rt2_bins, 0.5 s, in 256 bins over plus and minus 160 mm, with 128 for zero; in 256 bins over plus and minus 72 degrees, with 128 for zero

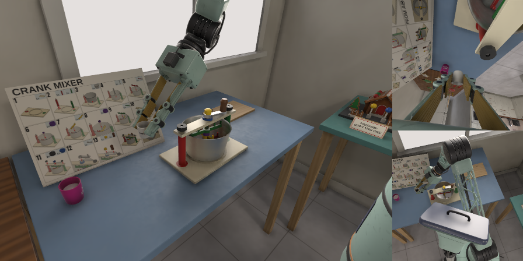R 533 505 186, -32 65 -69, -88 -47 -4, 35. Base. Camera -10 607 488, 78 -37 -51, -41 -91 3

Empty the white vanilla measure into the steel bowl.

0 160 62 144 124 126 142 210 128 128 128
